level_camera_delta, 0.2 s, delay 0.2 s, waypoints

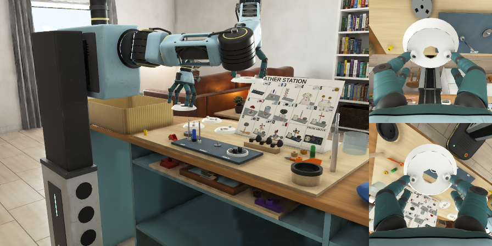R 215 105 1143, 0 100 0, -96 0 27, 72, tips 19 -45 132, 19 43 131, -19 52 131, -19 -51 131. L -20 251 1423, -18 97 -16, 69 1 -72, 73, tips 19 45 131, 19 -44 131, -19 -53 131, -19 53 131. Base. Camera 1292, 0 23 97, 100 2 0

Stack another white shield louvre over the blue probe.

R499500500500500500486t500510500i500483499 L538528420499502499485t500488500i500516499m500500500r500501500 B501500500
